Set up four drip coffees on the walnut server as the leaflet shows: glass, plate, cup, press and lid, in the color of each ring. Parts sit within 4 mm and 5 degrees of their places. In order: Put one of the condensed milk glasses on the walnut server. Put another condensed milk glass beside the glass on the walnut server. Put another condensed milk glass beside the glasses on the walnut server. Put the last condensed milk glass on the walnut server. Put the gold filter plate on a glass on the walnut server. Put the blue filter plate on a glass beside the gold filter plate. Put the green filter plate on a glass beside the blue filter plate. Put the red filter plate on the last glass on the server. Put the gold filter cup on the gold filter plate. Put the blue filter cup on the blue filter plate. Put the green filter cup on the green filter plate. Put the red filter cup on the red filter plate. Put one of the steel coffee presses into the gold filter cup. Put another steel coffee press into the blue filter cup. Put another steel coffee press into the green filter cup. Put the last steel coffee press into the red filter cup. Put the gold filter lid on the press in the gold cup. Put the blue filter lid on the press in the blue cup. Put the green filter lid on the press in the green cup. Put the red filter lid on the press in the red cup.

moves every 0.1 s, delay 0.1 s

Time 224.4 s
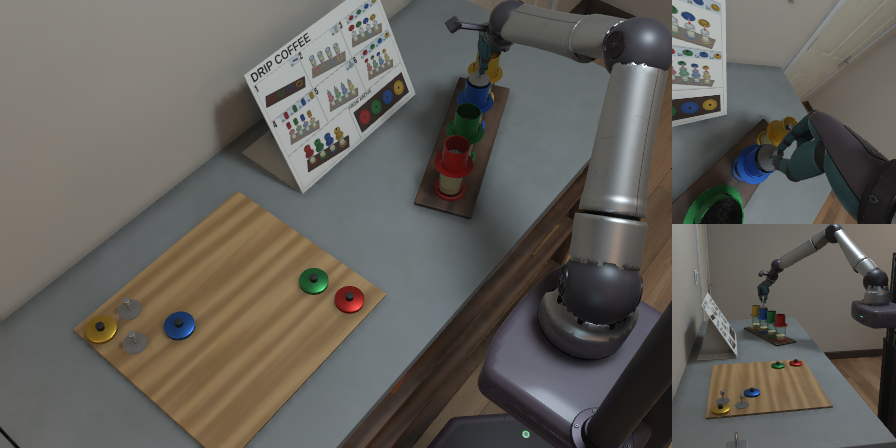C553 R579778569500600500509500600002t516534624i516557626m507545562r490543556l478542550e610684469

R500512499
R500515499
R500519499e499510508
R500520499500500500500
R501518499
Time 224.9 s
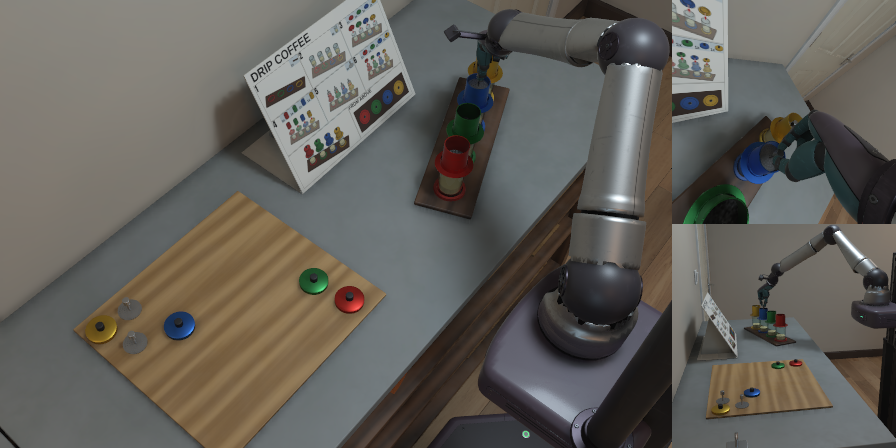C553 R579783569500600500509500600002t516534624i516557626m507545562r490543556l478542550e609686471

R501514499
hold
hold
hold
hold
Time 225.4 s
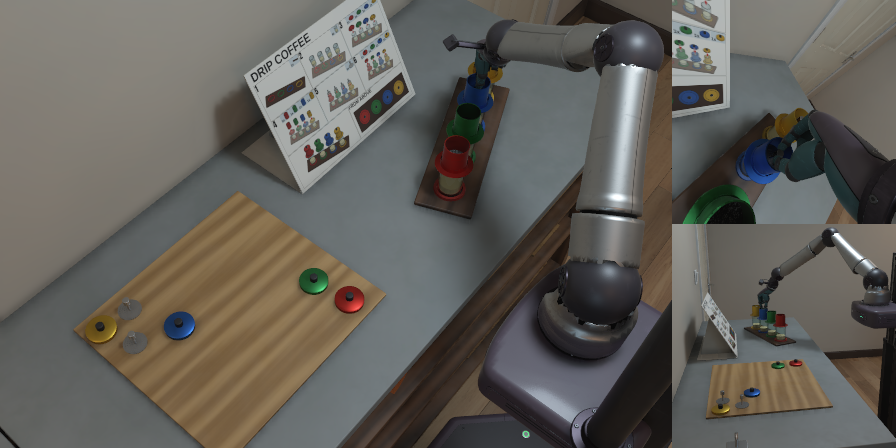C553 R579789569500600500509500600002t516534624i516557626m507545562r490543556l478542550e608688473

Rt501508497i501492497
R500498498t500503499i500497499
R500496498t500499500i500501500
R500494498t500497500i500503500
R500494499t500496500i500504500
hold
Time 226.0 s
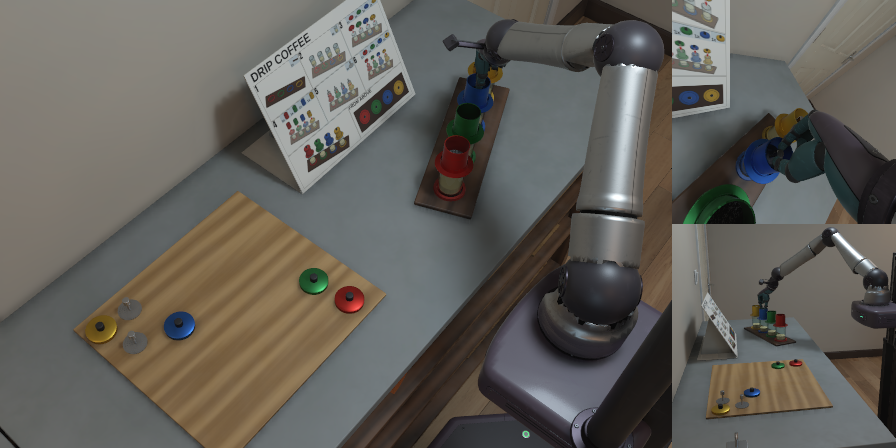C553 R579788569500600500509500600006t516531624i516560626m507545562r490543556l478542550e608688472

Rt500500501i499503500m500500502r500499502l500499501
Rt500501500m500499507r500498506l501497503
hold
Rr500499504l501498502
Rl500500502
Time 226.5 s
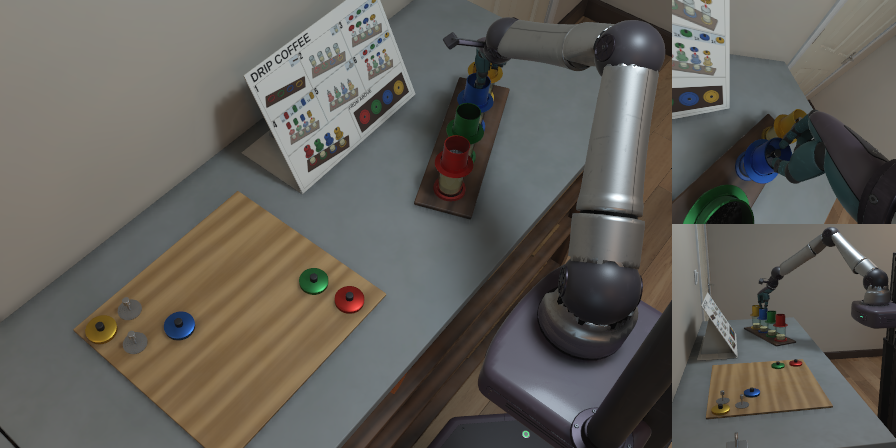C553 R579787569500600500509500600008t516530624i515563626m507544568r490541560l478540553e608688472

R500496498
R500491498
R499482497m500500502r500500501l501500501
R497472496t499500500r500500502l500500503
R488469489500498500500m500499503l501500504
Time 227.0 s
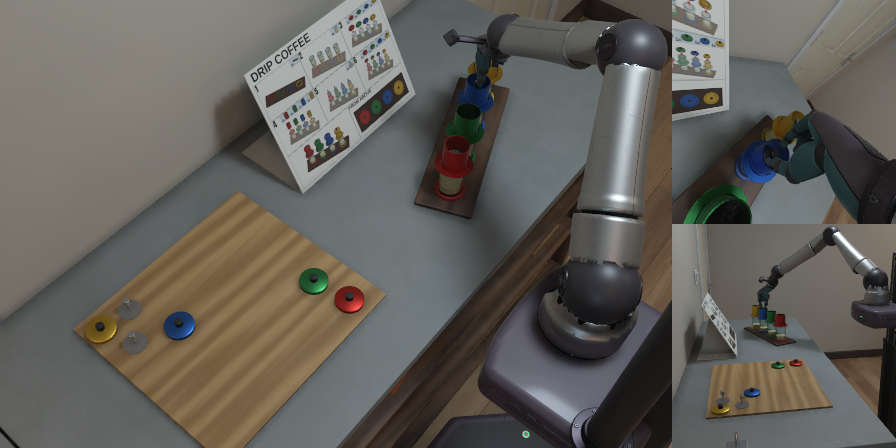C553 R578783569500600500509500600008t516531624i515563626m507544570r490541563l478539556e609686470

R475473479500497500500m499500502r500500502l500500503
R461482469500495500500m499500502e487480484
R450492463500493500500m500500502r500500501
R445500460500491500500m500500502r500499501l501500501
R442506459499490500500
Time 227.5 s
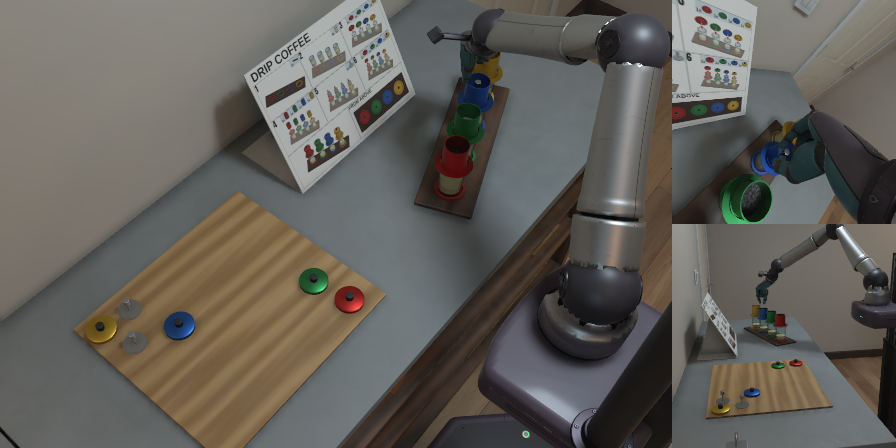C553 R563777558500600500502500600008t515531624i515563626m506543574r490541565l478539559e603678464

R441510458500489500500r500499501e474491493
R441512459500489500500
R441514460500488500500
R441514461500487500500
R440514462500486500500
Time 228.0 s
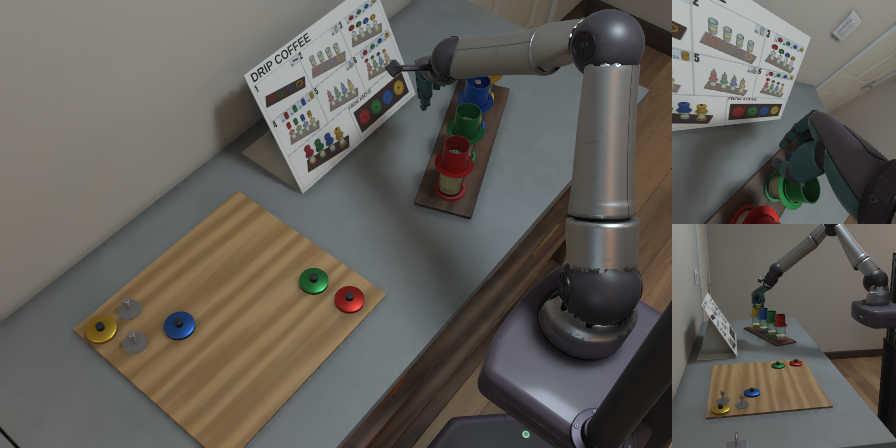C553 R540782542500600500486500599008t515531624i515563626m506543574r490540566l479539560e592675462

R440514463500486500500e472504500
R439514463500486500500e473507502
R439514464500486500500
R439514465500486500500
R438514466500485501500
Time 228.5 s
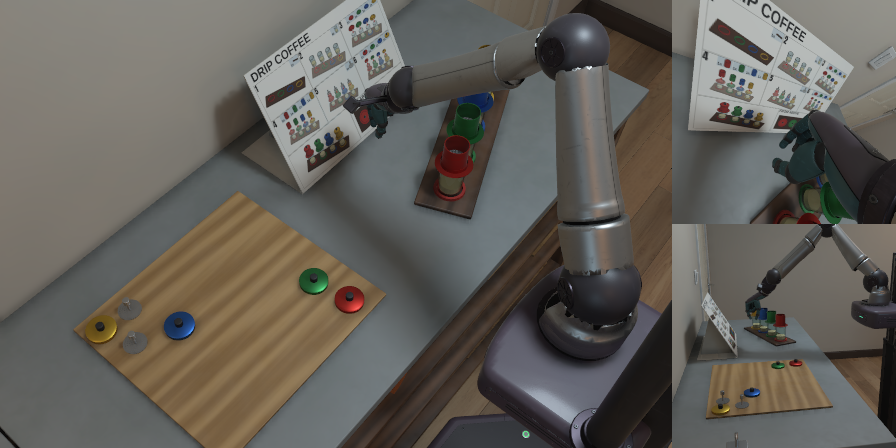C553 R515787527500600500467500594008t515531624i515563626m506543574r490540566l479539560e580678462

R437514467500485501500
R437515468500485500500e470519507
R437514469500486500500e470522508
R437514469500486500500
R437514470500486501500
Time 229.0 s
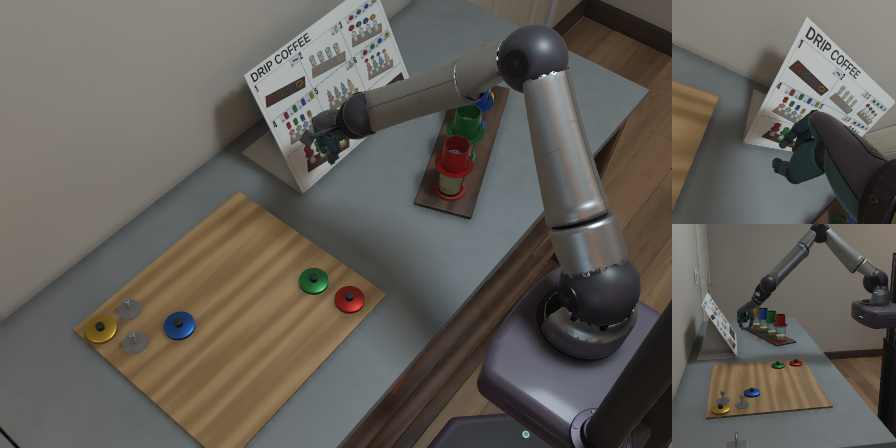C553 R492793516500600500450500587008t515531624i515563626m506543574r490540566l479539560e570683463

R436514471500486501500
R436514472500487501500
R436514473500488500500e465535504
R435514474500489500500e465538503
R435514475500489500500e463542501
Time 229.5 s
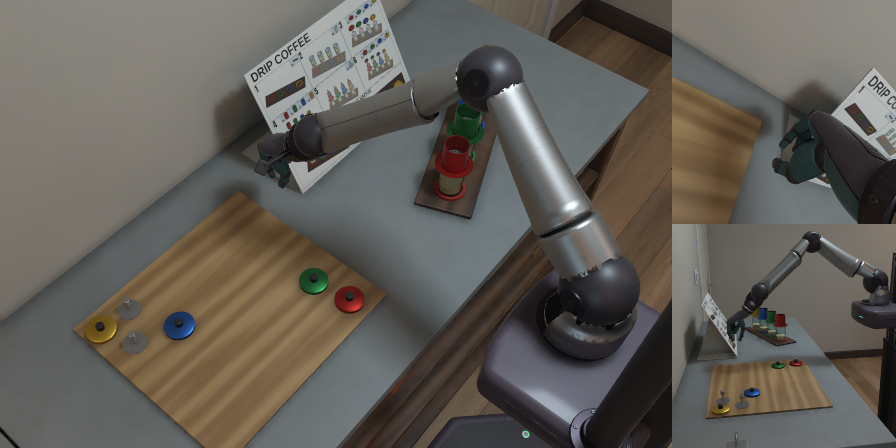C553 R463800503501600500434501575008t515531624i515563626m506543574r490540566l479539560e554697465

R437513477500490501500e464543498
R441513479500492501500
R448511482500493501500
R457509485500495501500
R468506489501496501500
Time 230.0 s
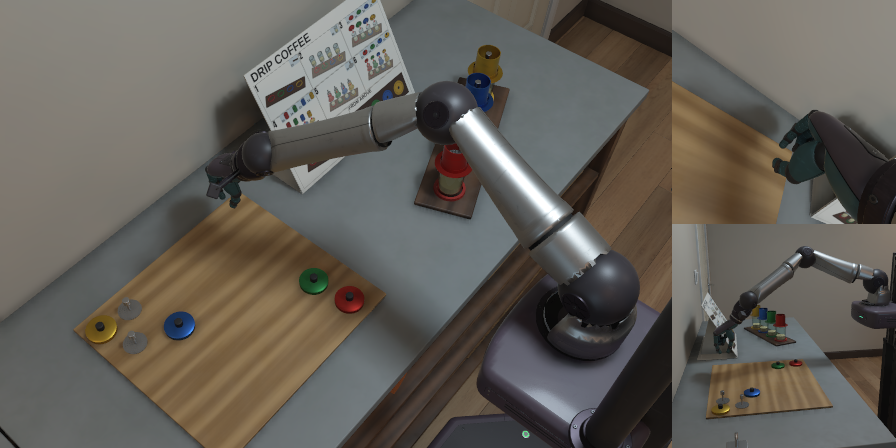C553 R439805495501600499425501567008t515531624i515563626m506543574r490540566l479539560e540713463

R478504492
R487502495
hold
hold
R500499500500500500500
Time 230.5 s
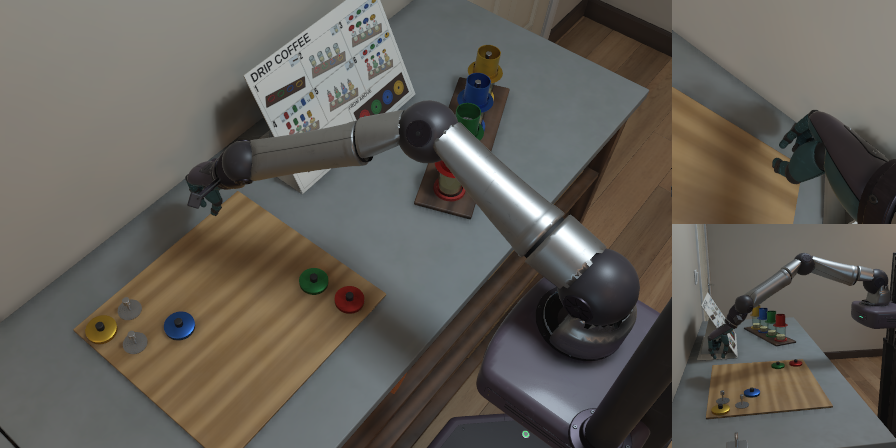C553 R433806493500600500424500565008t515531624i515563626m506543574r490540566l479539560e536718461

R501499500
hold
hold
B499507500
B499518500
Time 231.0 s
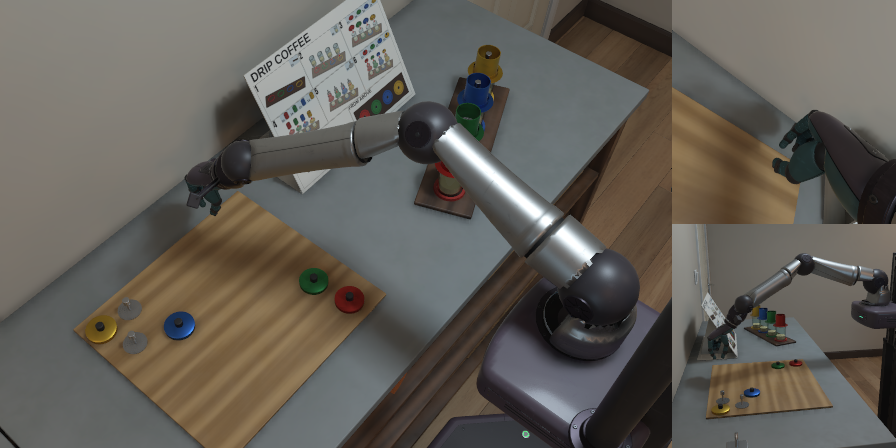C553 R433806493500600500424500565008t515531624i515563626m506543574r490540566l479539560e536718461

B498532500
B497543501
B496552501
B496558501
B496562501
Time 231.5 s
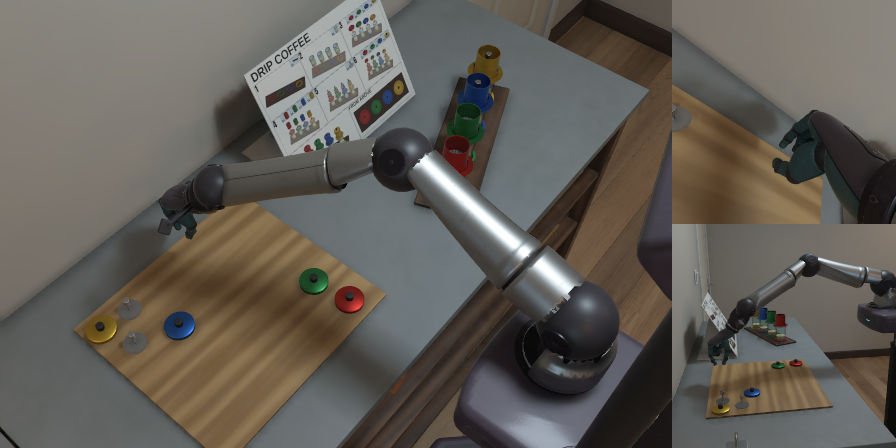C553 R418806472500600500424500565008t515531624i515563626m506543574r490540566l479539560e521718441

B496562501
B496559500
B497553500
B497545501
B497535501
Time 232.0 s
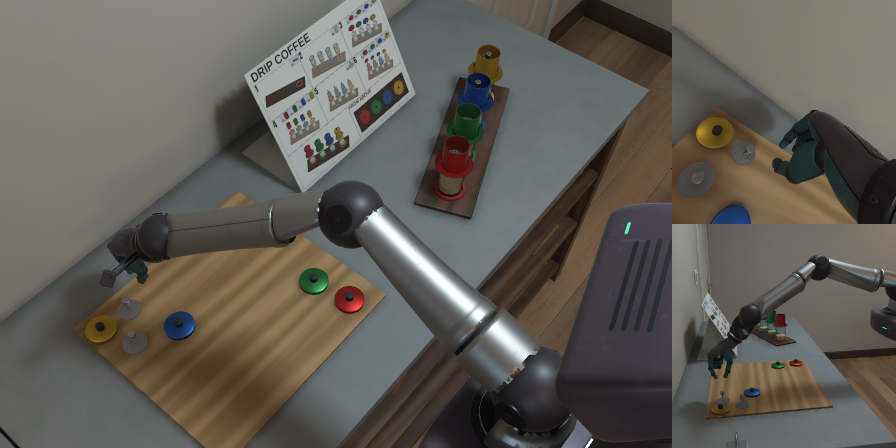C553 R399806447500600500424500565008t515531624i515563626m506543574r490540566l479539560e502718416

B498523500
B500510500
hold
hold
hold
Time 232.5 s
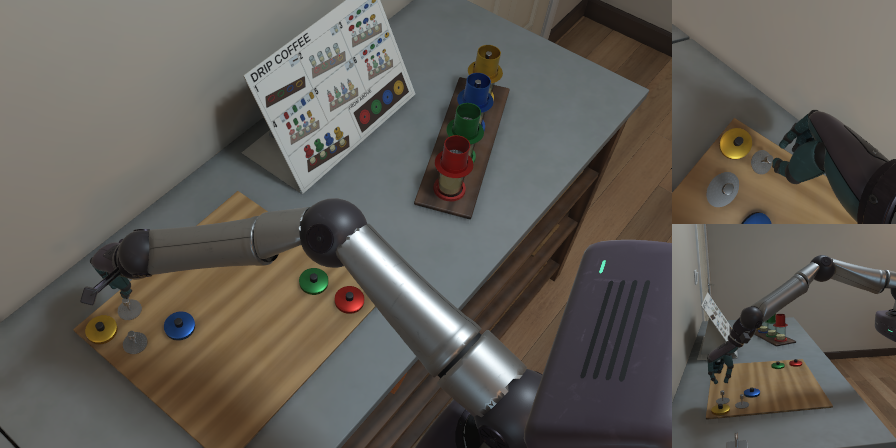C553 R396806443500600500424500565008t515531624i515563626m506543574r490540566l479539560e499718412

hold
hold
hold
hold
R503503500
R503507499
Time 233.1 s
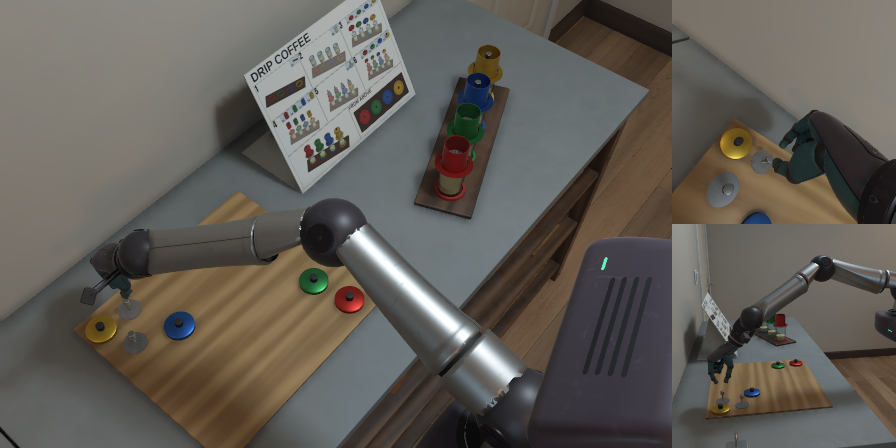C553 R396806443500600500424500565008t515531624i515563626m506543574r490540566l479539560e499718411

R504510499
R503510499
hold
hold
R501500500
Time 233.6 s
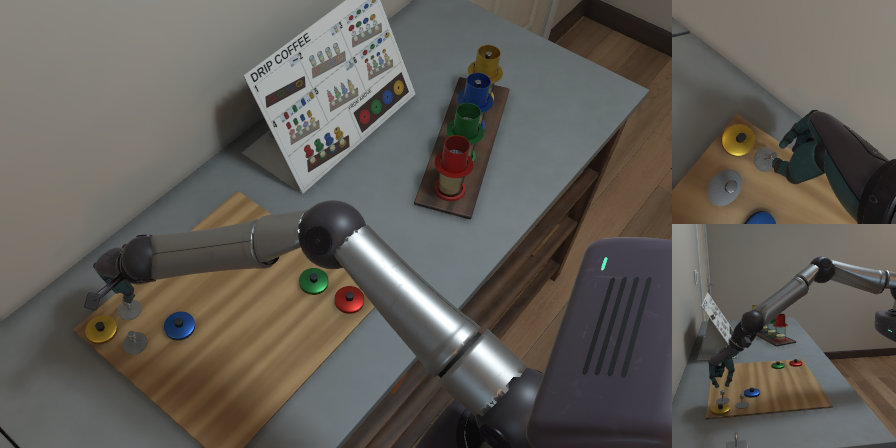C553 R396810442500600500424500565008t515531624i515563626m506543574r490540566l479539560e498719411

hold
hold
hold
hold
R502499501
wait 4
R502502500t500497500i500503500
R502505501
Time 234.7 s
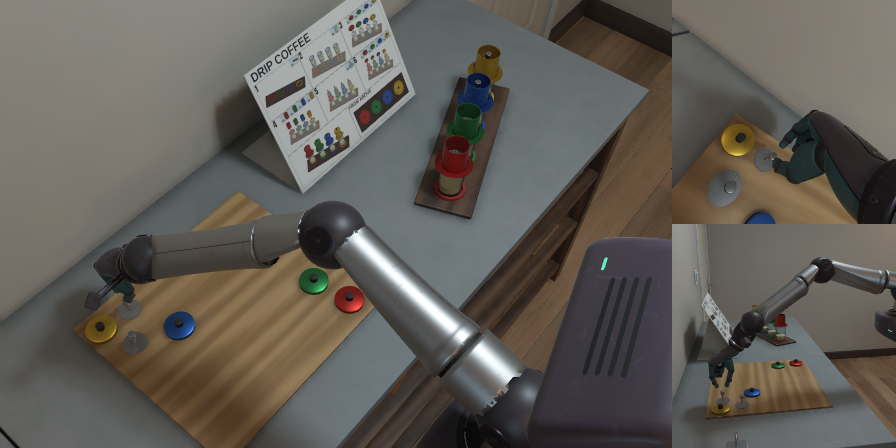C553 R396810443500600500424500565008t515530624i515564626m506543574r490540566l479539560e498720411

R501510501
R501513500
R501513500
R502511500
hold
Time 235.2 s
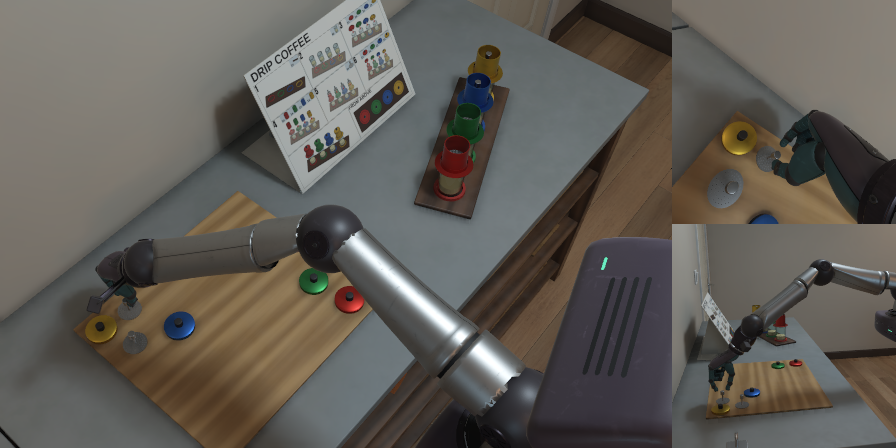C553 R396815443500600500424500565012t515528624i515566626m506543574r490540566l479539560e497723411

hold
hold
R501499499
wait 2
R502500500t500505500i500494500
hold
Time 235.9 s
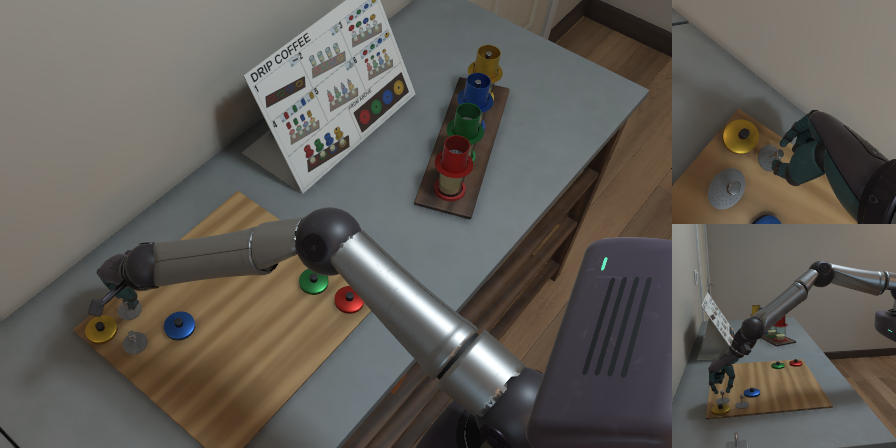C553 R396816443500600500424500565012t515528624i515566626m506543574r490540566l479539560e497723411

Rt500505500i500494500
Rt500504500i501494500
Rt500504500i501494500
Rt500500499i500497499
Rt501504498i501494497m500500499r500500499l500500499
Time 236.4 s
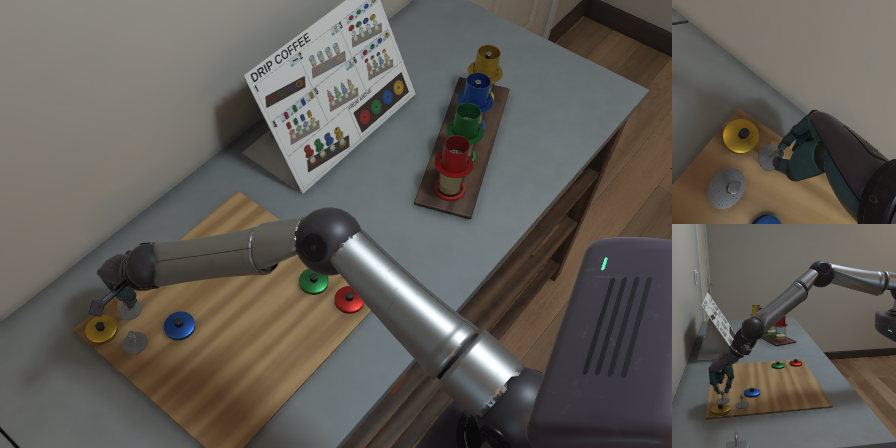C553 R396816443500600500424500565003t515533625i516558626m506543574r490540566l479539560e497723411

Rt501509497i502490496m500500497r500500497l500500497
Rt501512496i502490496l501500497
R501499500t501512497m500500497r500500497
Rm500500497r500500497l501501497
Rm500500497
